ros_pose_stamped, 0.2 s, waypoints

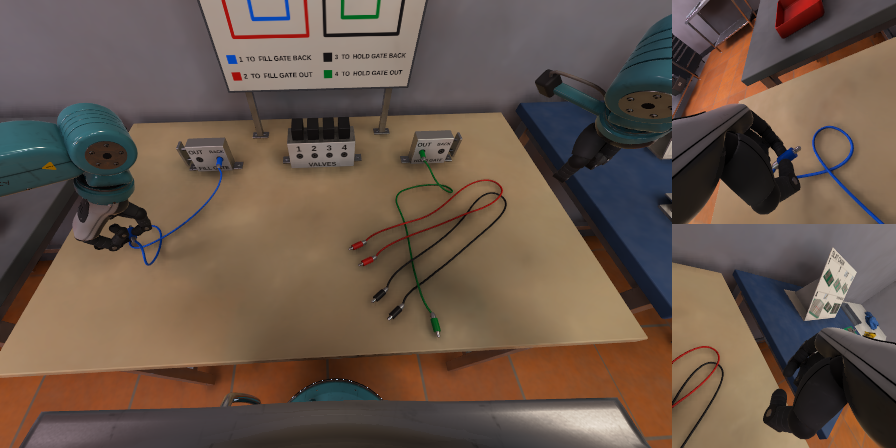R 454 -381 180, 0 0 -100, 50 -87 0, 10, tips 17 29 106, 18 65 107, 6 44 74. L 419 363 61, 12 -13 -98, 53 -83 17, 0, tips 18 -37 105, 19 -57 107, 7 -45 63. Base. Head -1 56. Camera 152 0 495, 56 -1 -83, -2 -100 0
right_pose: {position: {x: 0.4543, y: -0.3812, z: 0.1801}, orientation: {x: 0.966, y: 0.258, z: 0.000, w: 0.001}}
right_gripper: {position: 0.0103}
right_thumb: {thumb_x: 0.0173, thumb_y: 0.0292, thumb_z: 0.1060}
right_index: {index_x: 0.0177, index_y: 0.0654, index_z: 0.1074}
right_middle: {middle_x: 0.0063, middle_y: 0.0436, middle_z: 0.0740}
left_pose: {position: {x: 0.4187, y: 0.3632, z: 0.0607}, orientation: {x: 0.955, y: 0.283, z: 0.041, w: 0.078}}
left_gripper: {position: 0.0000}
left_thumb: {thumb_x: 0.0176, thumb_y: -0.0366, thumb_z: 0.1047}
left_index: {index_x: 0.0186, index_y: -0.0566, index_z: 0.1073}
left_middle: {middle_x: 0.0065, middle_y: -0.0445, middle_z: 0.0629}
base: {forward: 0.0000, left: 0.0000, turn_left: 0.000}
head: {pan: -0.021, tilt: 0.978}

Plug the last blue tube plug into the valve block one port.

right_pose: {position: {x: 0.4546, y: -0.3823, z: 0.1795}, orientation: {x: 0.966, y: 0.258, z: 0.000, w: 0.001}}
right_gripper: {position: 0.0105}
right_thumb: {thumb_x: 0.0173, thumb_y: 0.0285, thumb_z: 0.1063}
right_index: {index_x: 0.0177, index_y: 0.0651, index_z: 0.1074}
right_middle: {middle_x: 0.0063, middle_y: 0.0438, middle_z: 0.0735}
left_pose: {position: {x: 0.4191, y: 0.3621, z: 0.0609}, orientation: {x: 0.955, y: 0.282, z: 0.041, w: 0.077}}
left_thumb: {thumb_x: 0.0198, thumb_y: -0.0532, thumb_z: 0.0950}
left_index: {index_x: 0.0222, index_y: -0.0397, index_z: 0.0962}
left_middle: {middle_x: 0.0066, middle_y: -0.0446, middle_z: 0.0629}
base: {forward: 0.0019, left: -0.0070, turn_left: -0.071}
head: {pan: -0.018, tilt: 0.976}
